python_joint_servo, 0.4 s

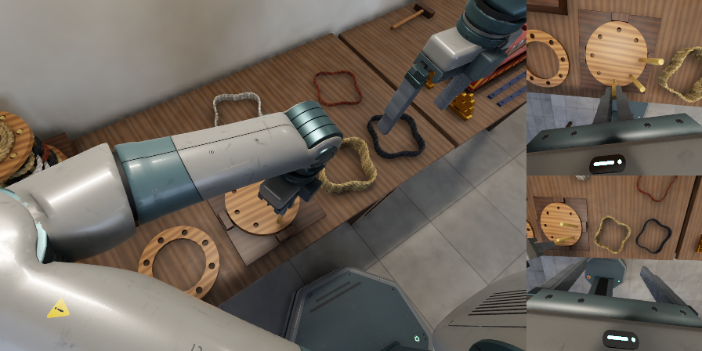R joints 107 25 -79 120 -68 98 -82, 438 -58 301, 0 0 -100, 0 -100 0, 128. L joints 109 45 -111 136 94 -76 108, 430 198 135, 0 1 -100, 34 -94 0, 11. Torso joints 668. Base. Camera 267 362 701, 39 -24 -89, -45 -89 5
right.servo_j([1.859, 0.436, -1.372, 2.100, -1.180, 1.708, -1.424])
right.gripper.move(0.128)
left.servo_j([1.906, 0.785, -1.943, 2.370, 1.637, -1.318, 1.882])
left.gripper.move(0.011)
torso.move(0.668)
base.move(0.000, 0.000, 0.000)

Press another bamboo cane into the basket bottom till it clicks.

right.servo_j([1.862, 0.435, -1.370, 2.102, -1.177, 1.708, -1.421])
left.servo_j([1.909, 0.785, -1.939, 2.374, 1.642, -1.321, 1.884])
left.gripper.move(0.026)
